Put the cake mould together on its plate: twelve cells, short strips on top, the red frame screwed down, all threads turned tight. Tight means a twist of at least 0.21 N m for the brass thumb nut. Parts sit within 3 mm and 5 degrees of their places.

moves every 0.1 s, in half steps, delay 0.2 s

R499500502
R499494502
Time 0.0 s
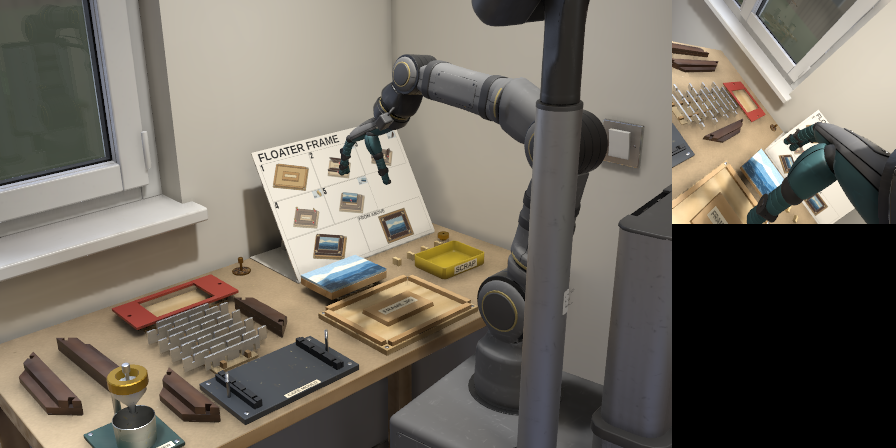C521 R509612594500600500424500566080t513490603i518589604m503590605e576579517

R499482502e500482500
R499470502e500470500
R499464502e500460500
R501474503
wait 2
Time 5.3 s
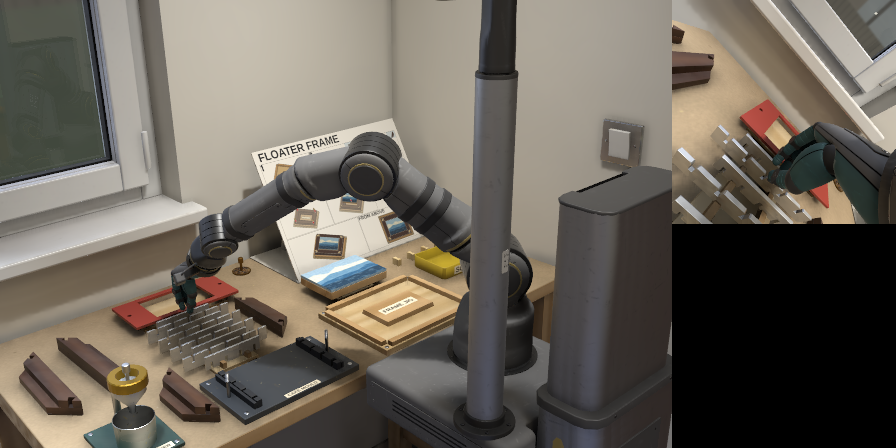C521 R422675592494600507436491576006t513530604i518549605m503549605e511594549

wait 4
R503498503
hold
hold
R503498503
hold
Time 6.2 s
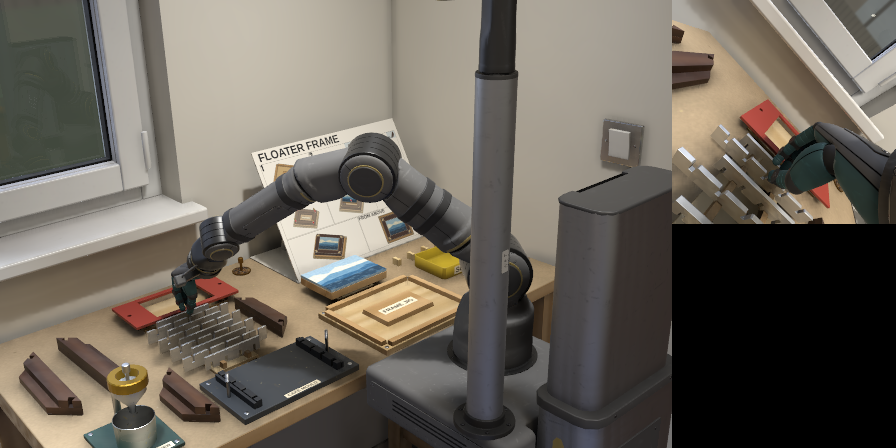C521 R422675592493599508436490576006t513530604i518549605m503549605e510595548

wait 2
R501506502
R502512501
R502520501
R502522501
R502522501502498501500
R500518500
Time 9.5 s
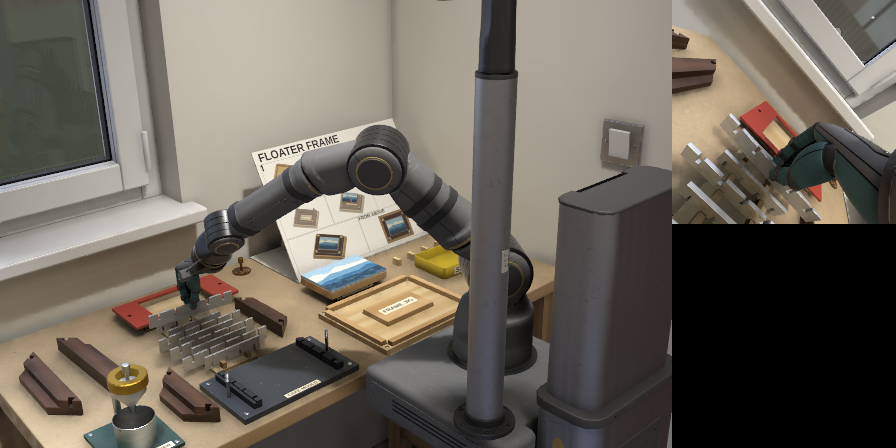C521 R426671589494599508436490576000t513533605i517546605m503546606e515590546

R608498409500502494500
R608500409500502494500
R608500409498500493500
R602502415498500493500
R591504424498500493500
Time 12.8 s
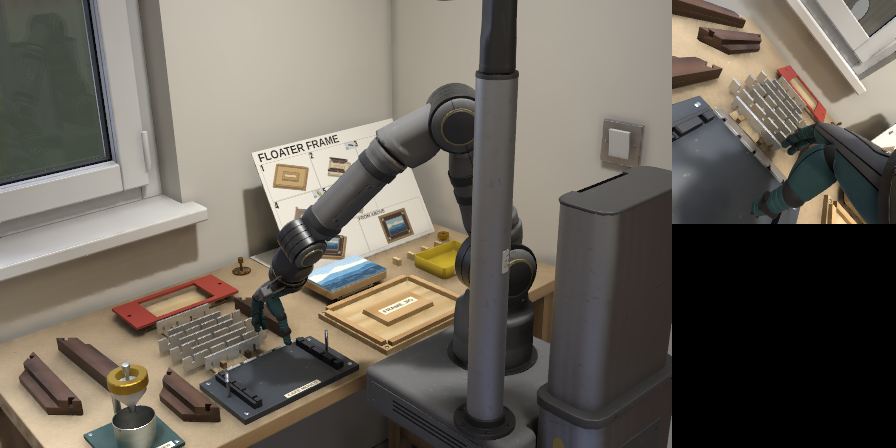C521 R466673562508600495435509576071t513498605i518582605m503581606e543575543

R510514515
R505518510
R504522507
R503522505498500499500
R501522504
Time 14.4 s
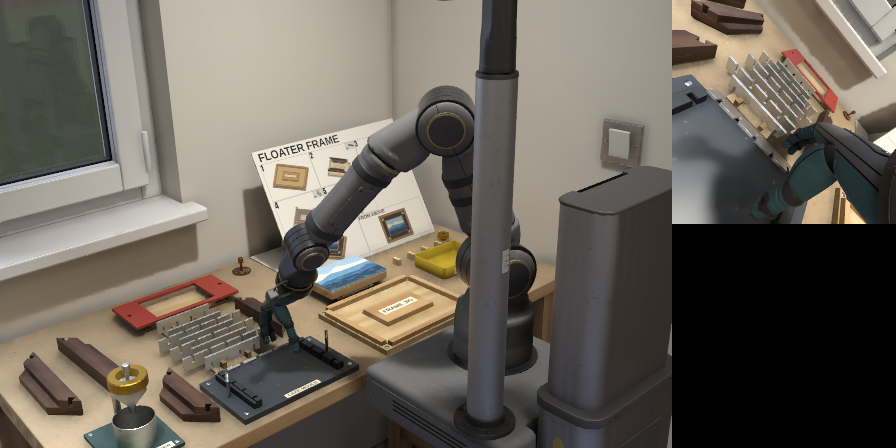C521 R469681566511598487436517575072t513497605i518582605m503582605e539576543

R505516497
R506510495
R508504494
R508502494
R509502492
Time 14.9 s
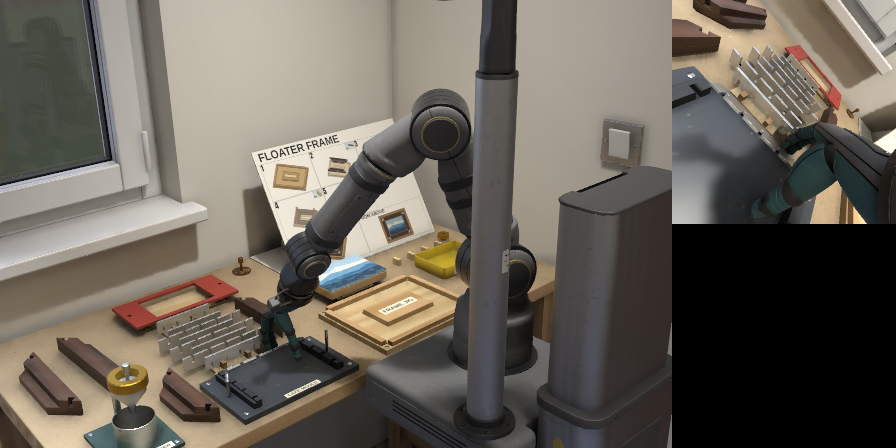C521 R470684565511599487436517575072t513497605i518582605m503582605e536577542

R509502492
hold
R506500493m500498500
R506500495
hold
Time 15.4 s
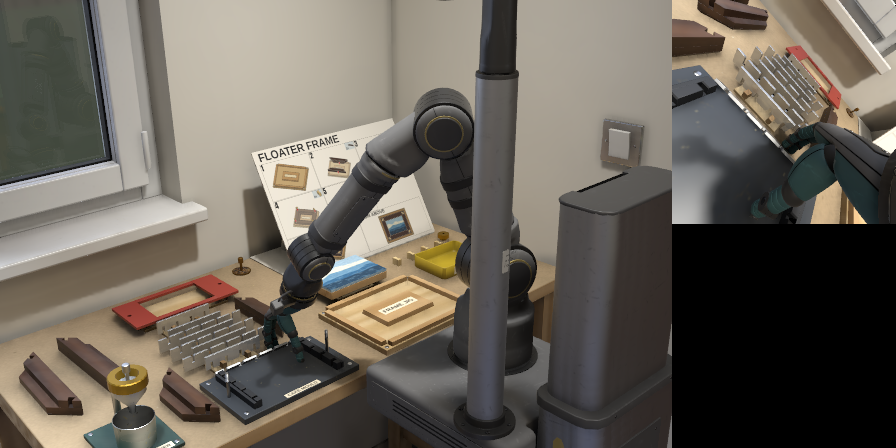C521 R471684564511599487436517575073t513497605i518582605m503583605e537576541

hold
Rm500498501
hold
hold
hold
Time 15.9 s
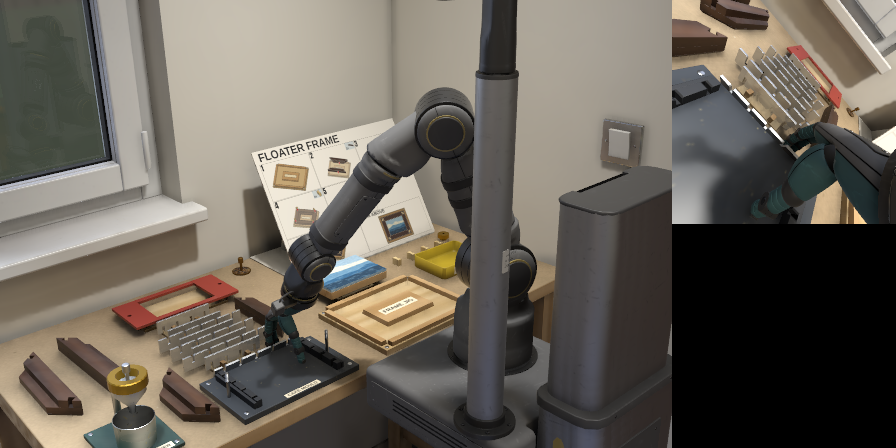C521 R471684563511599487436517575073t513497605i518582605m503582605e538576541

hold
hold
R499498504
R498490506
R498482508m500499500
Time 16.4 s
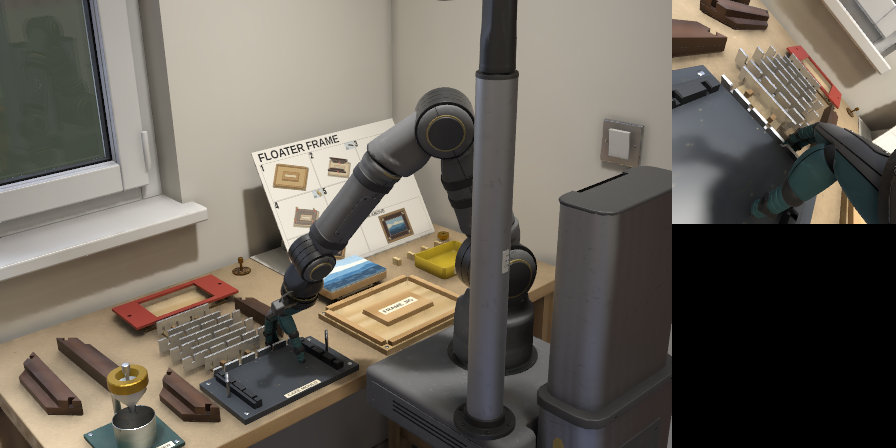C521 R471684563511599487436517575072t513497605i518582605m503581606e538576541

R496470507m500501500
R496462505t500502500i499496501m500498500
R495462503502500501500t500507500i499490501m500492500
R493466502505500504500t500511499i500487500m500489499
R490476499508500507500t500510500m500489500
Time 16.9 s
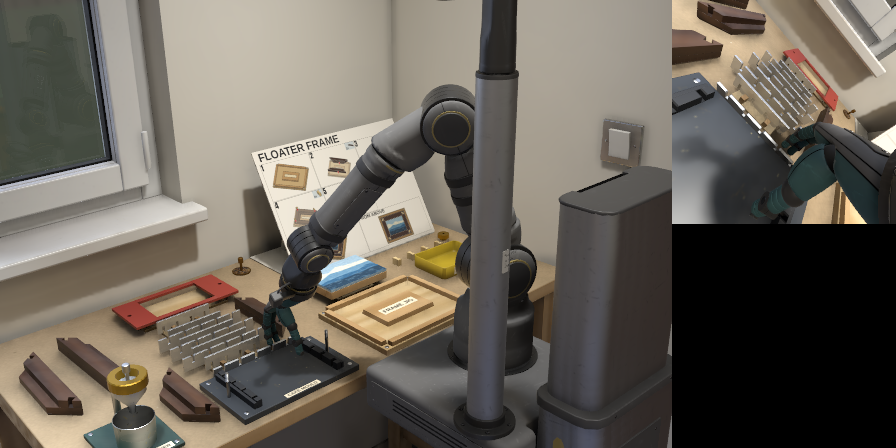C521 R471680564511599487436517575069t513498605i518580606m503579606e540575543

R487484496512500510500t500510500i500491500m500488500
R483490493513500512500t500511500i500488500m500488500
R483494493515500513500t500510500i500488500m500487500
R483496493515500513500t500510500i500487500m500487500
R483496493515500513500t500510500i500494500m500494500
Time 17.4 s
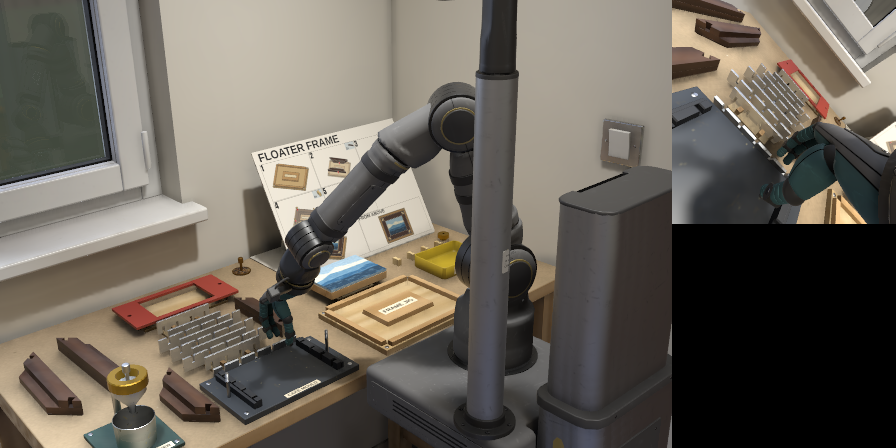C521 R468676563506600493436509576034t513514605i518561606m503560606e543574543

R483496493515500513500t500511500i500493500m500495500
R481496492515500513500t500502499i500496499m500497499
R483496493515500513500t500504499i500493499m500496499
R481496492515500513500t500502500i500499500m500499500
R483496495514500515500t500505499i500498499m500499499
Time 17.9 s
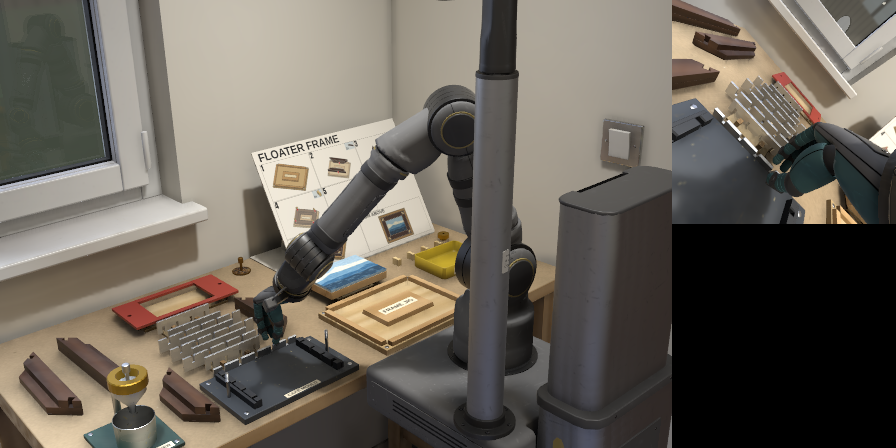C521 R465675562498600503435496576011t513526604i518549605m503550605e542575540

R483496495514500515500t500501500i500501500m500501500
R483496495515500513500t500501500i499500500m500499500
R483498493515500513500t500503499i500498500
R485504494514500510500t500501500i500501500m500500501
R489510495510500509500m500501500
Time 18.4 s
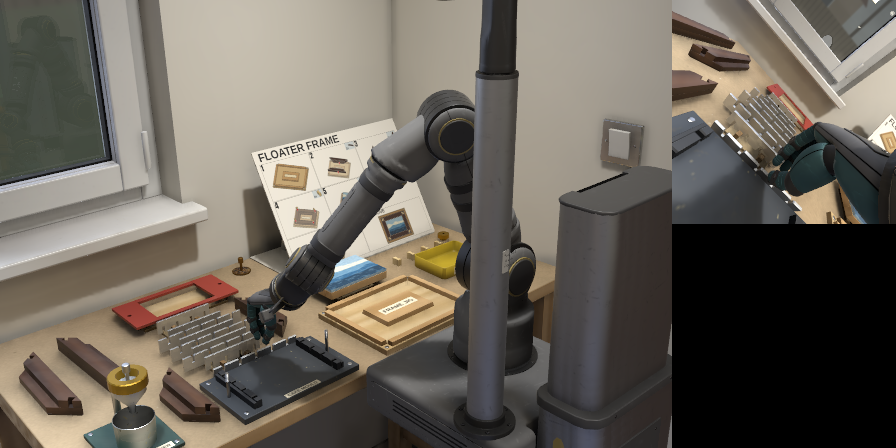C521 R461675561489599513436483575006t513529604i517548605m503548605e540576537

R492514498t500499501
R496516501
R499516502
R499514502
hold
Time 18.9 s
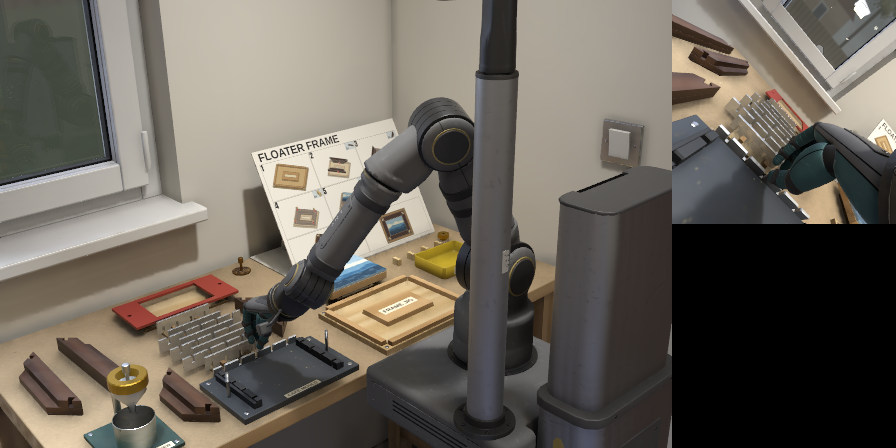C521 R459677560485597519437476574006t513530604i518549605m503549605e536578533

R501504502
hold
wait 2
R499504504500502500500
R498510506498502499500
R496518507
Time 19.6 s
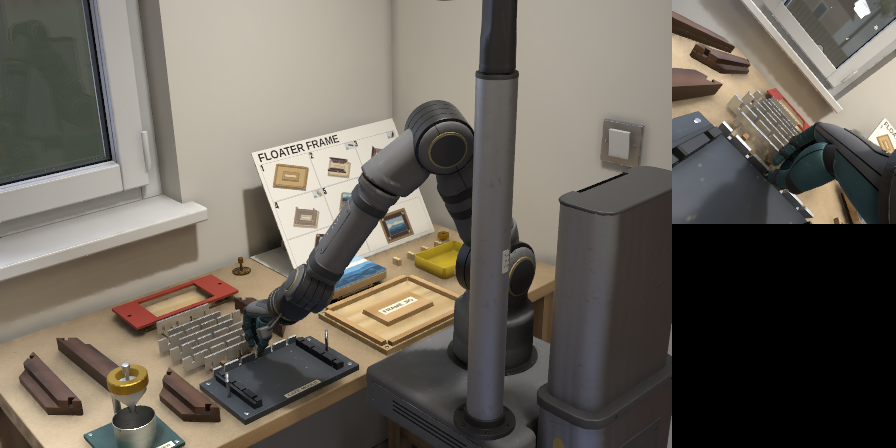C521 R459678560485597519437476574007t513530605i518549605m503549605e535579532

R496520507
R498518506e486512483
R498514506
hold
hold
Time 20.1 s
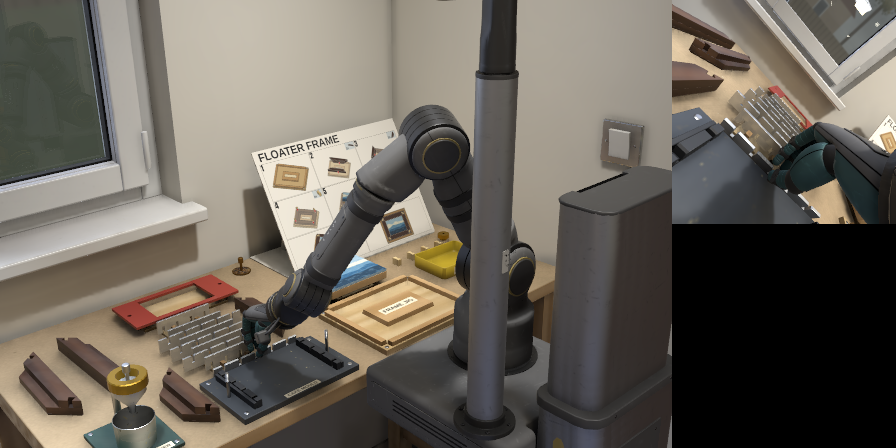C521 R458681561485597518438477575007t513530605i518549605m503549605e533580530

hold
Rt500503500i500498500m500498500
Rt500505500i500496500m500495500
Rt500505500
Rt500504500i500496500m500495500
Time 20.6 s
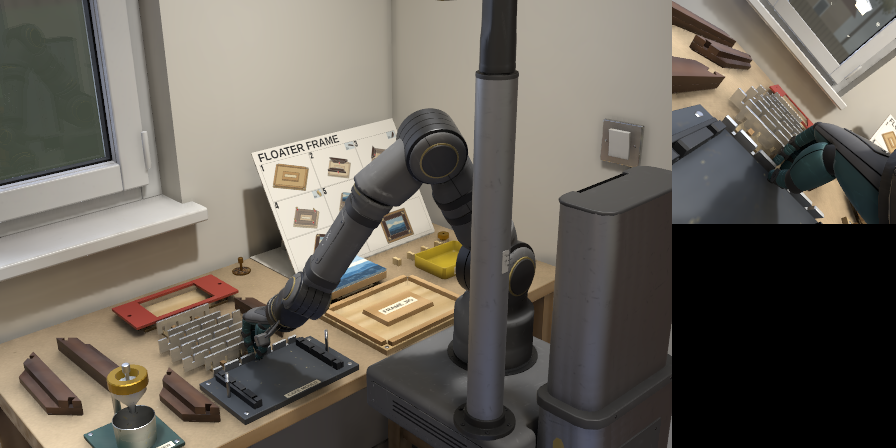C521 R458682561485597518438477575004t513531605i518548605m503548605e532581529

Rt500503499i500499500m500499500
Rt500507497i500497498m500499498
Rm500499498
Rt500508498i500496499m500496499
hold
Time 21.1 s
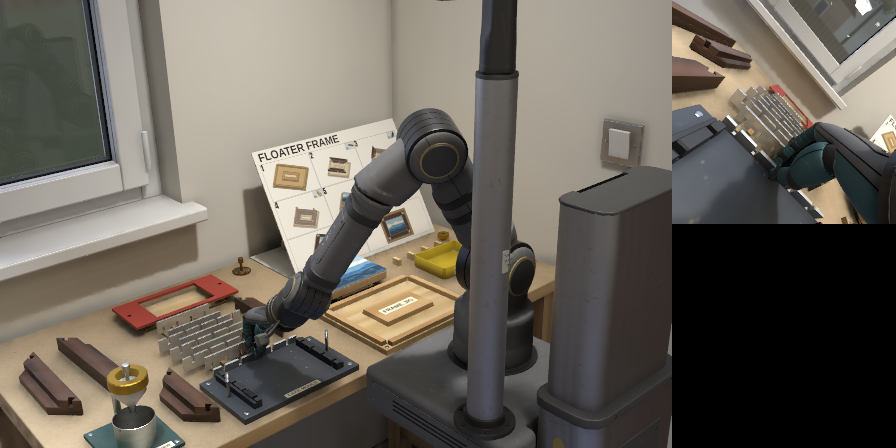C521 R458682561485597518438477575000t513533605i518546605m503546605e532581529

hold
hold
hold
R501492502
R501482502
R501466502
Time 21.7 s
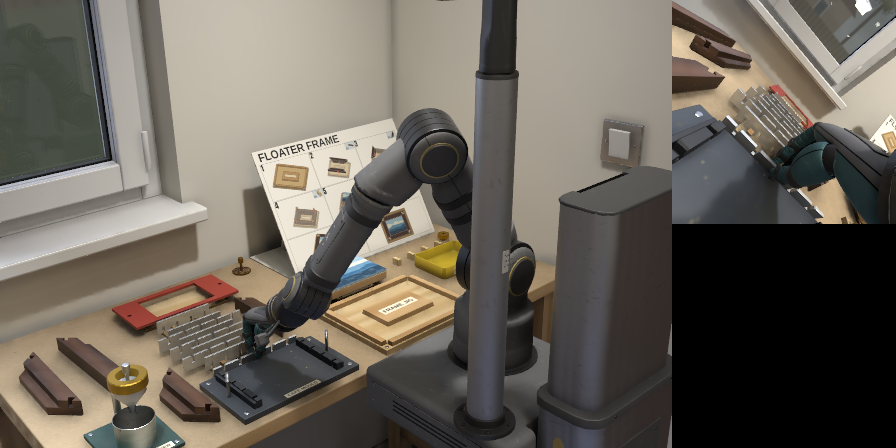C521 R458682561485597518438477575000t513533605i518545606m503545606e532581529

R502452501498500499500
R503444497495500494500
R508442494493500490500
R515456486485500479500
R520474481481500472500
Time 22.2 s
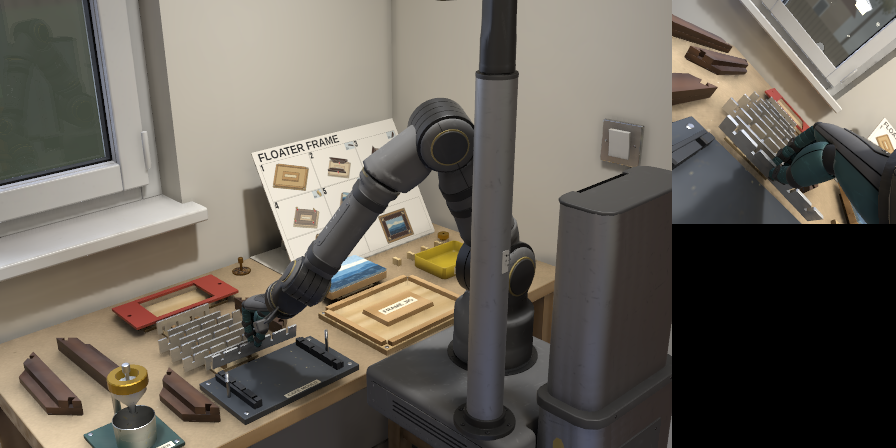C521 R458675561486598517438478575000t513533605i518546606m503545606e536578533

R519496478481498474500
R513510485487498480500
R509512492493498490500
hold
R502504501
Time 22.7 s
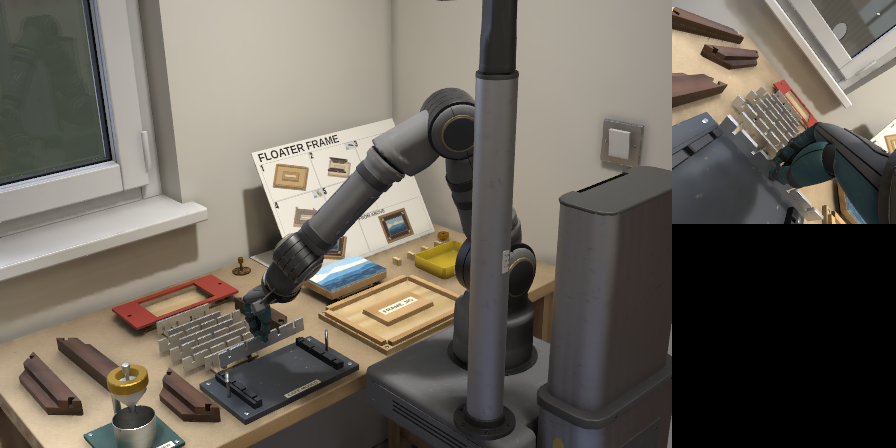C521 R462672557501600507435495576000t513533605i518546606m503545606e541576538

hold
hold
hold
R502504501502498501500
R502508501504496501500
R502514499
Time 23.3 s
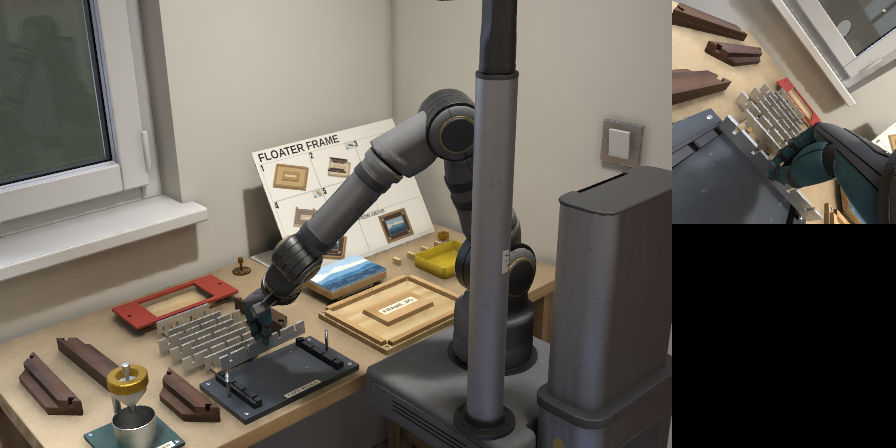C521 R462673557502600507435496576000t513533605i518546606m503545606e540576538

R500514500
R500514500499498502500
R499514502497500503500
R501512502494500507500
R503512503493500508500
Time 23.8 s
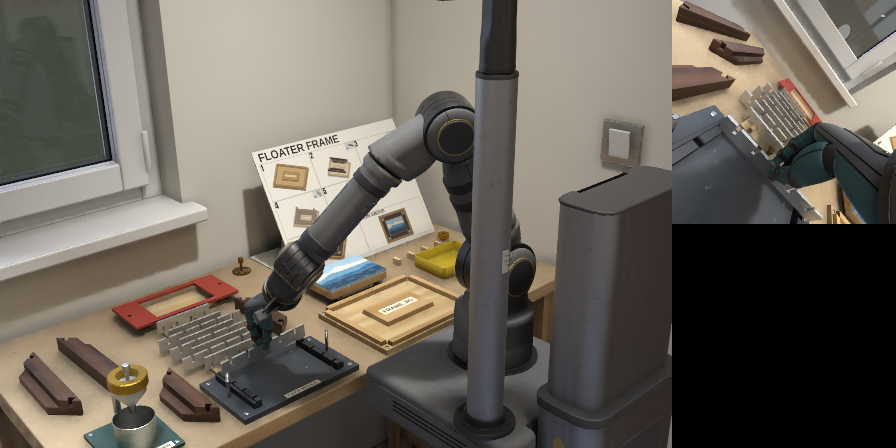C521 R462675556501600508434495575000t513533605i518546606m503545606e539577537

R503508503494500507500
hold
hold
hold
hold
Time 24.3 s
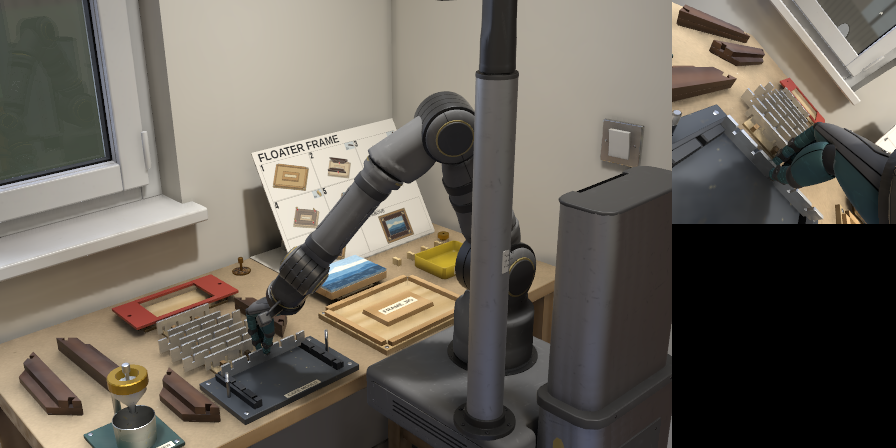C521 R462677556498600505434495575000t513533605i518546606m503545606e539577536

R501502502
R501506502
R501508502
R501510502499500502500
hold
Rt501506498i499497499
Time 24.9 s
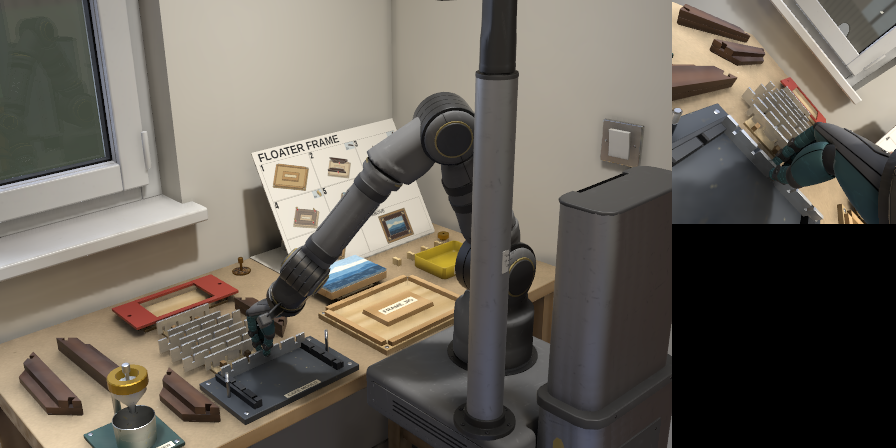C521 R462678556497600505434495575000t513533605i518546606m503545606e538577536

Rt500502500i500499500m500499500
Rt500499500i500501500m500501500
Rt500499500i500501500m500502500
Rt500498500i500502500m500502500
Rt500497500i500503500m500503500
Rt500494500i500506500m500505500
Rt500496499i500504499m500505499
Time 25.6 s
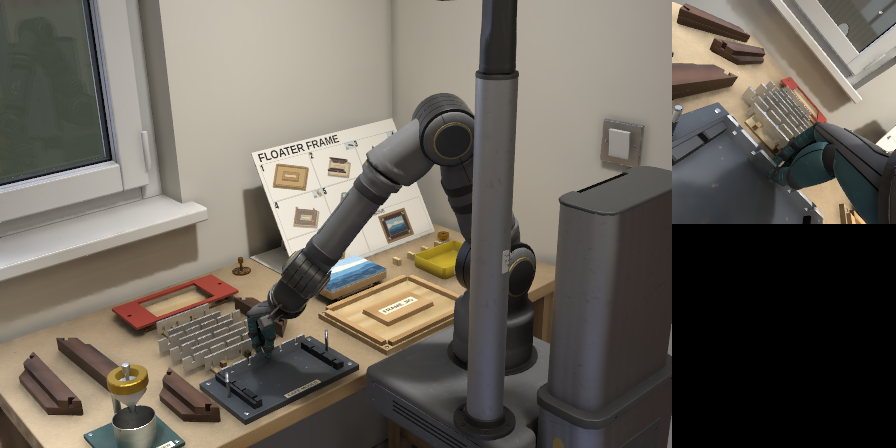C521 R462679556497600504434494575004t513531605i518547606m503548606e538577536

Ri500502500m500503499
hold
Rm501500500
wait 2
R499486502
R496474505t500503500i500497500m500497500
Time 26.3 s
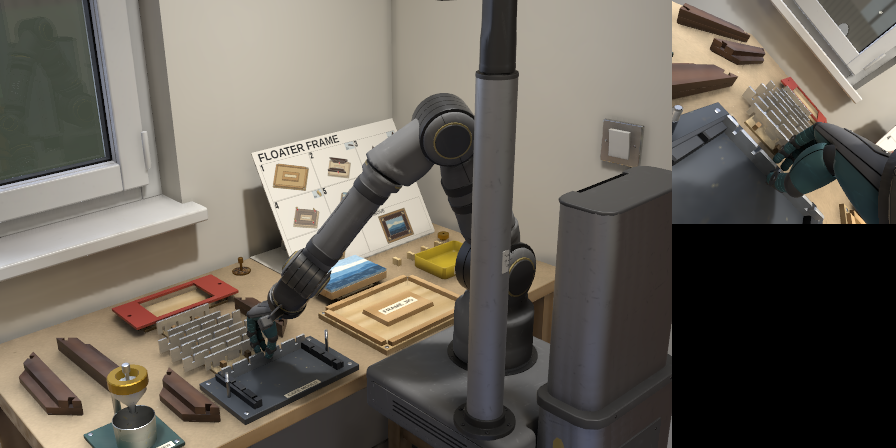C521 R462679557497600504434494575013t513527604i518552606m504552605e538577536

R477464522t500503499i500496499m500499499
R452462544502500501500t500506498i500495498m500498499
R422470567501500502500t500501500i500499500
R401480584503502503500t500503500i500498500m500498500
R389488595503502505500t500502500
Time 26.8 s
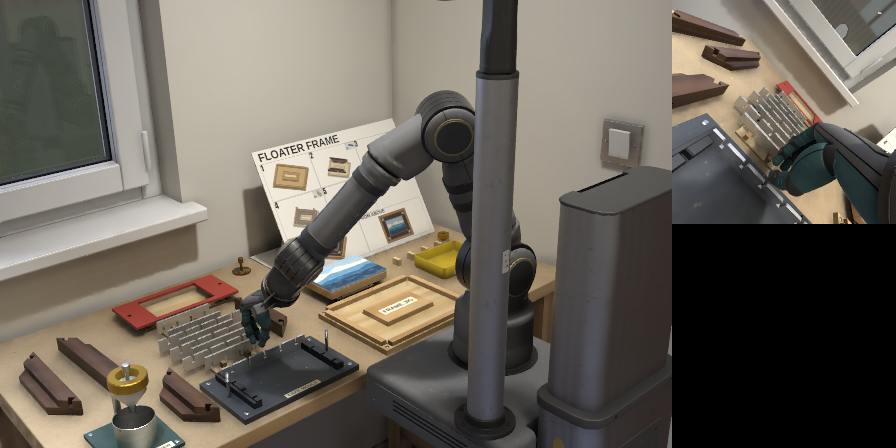C521 R458674560497600505434494575005t513531603i518547604m504550605e539576537

R384492597505502506500t500503499
R388496597t500498501i500502501m500500501
R400500587503502505500
R425512566i500502500
R452520542
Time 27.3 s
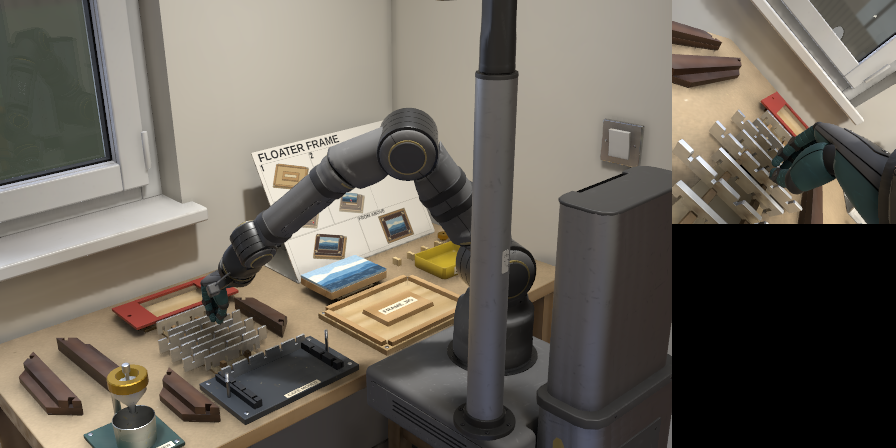C521 R438672577495600507435491576004t513532604i518547605m504549605e524583539

R477520520501500502500
hold
hold
hold
R501500502
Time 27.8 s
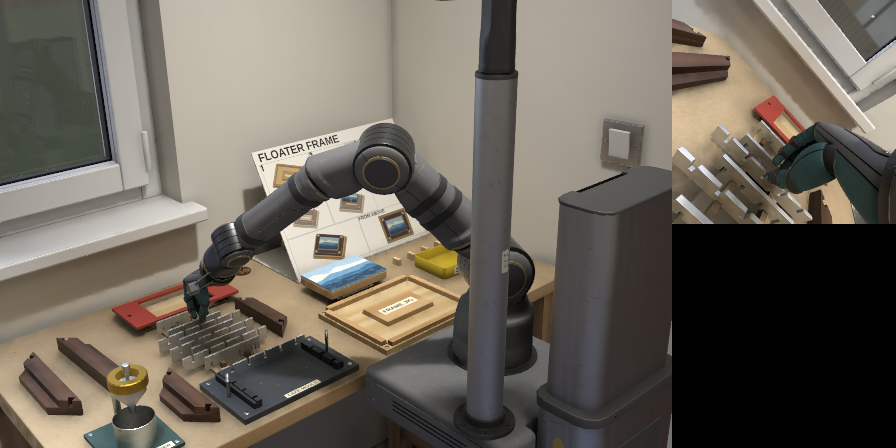C521 R430675584493599508436490576006t513530605i518548605m504549606e516590543

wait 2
R502506501
R502512501
R504520501
R504522501
R504522501
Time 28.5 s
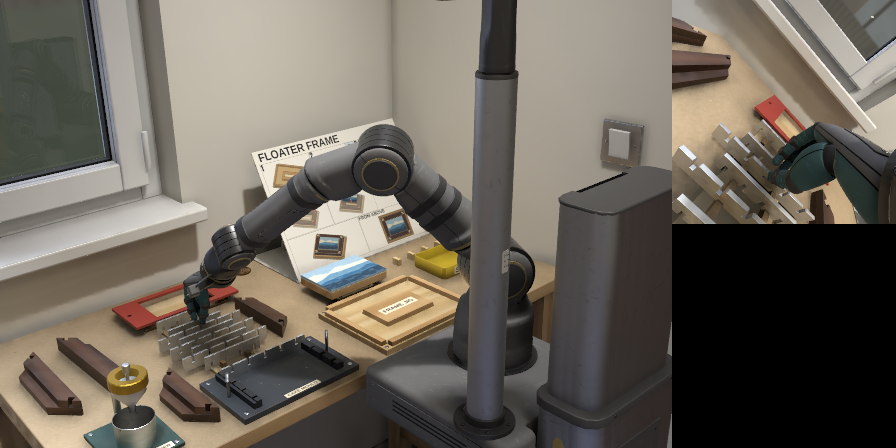C521 R429676584493599508436490576006t513530605i518548605m504549606e515590542

R502516501
R499510502
hold
hold
Rt500503500i500498500m500497500
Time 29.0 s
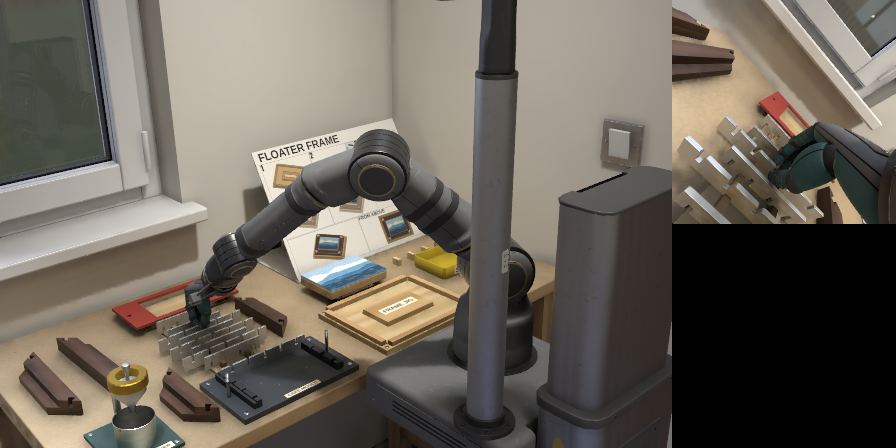C521 R430680584493599508436490576006t513530605i518548605m504549606e514592541

Rt500506500i500496500m500495500
Ri500496500m500495500
Rt500501500i500495500m500500499
Rt500505498i500499499m500498499
Rt501508497i499497498
